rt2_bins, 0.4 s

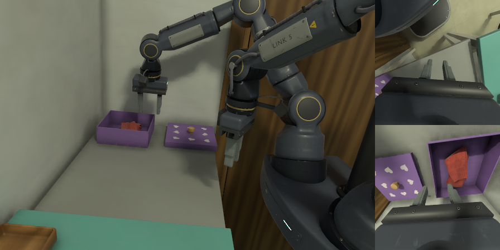R 505 -403 104, -3 -17 -98, 99 -17 0, 50. L 313 -23 123, 0 0 -100, 60 80 0, 26. Base. Camera 528 574 445, -15 -92 -37, -99 13 10

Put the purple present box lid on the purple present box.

0 61 134 123 128 128 128 138 128 128 128 128 128 128 194 128 128 128
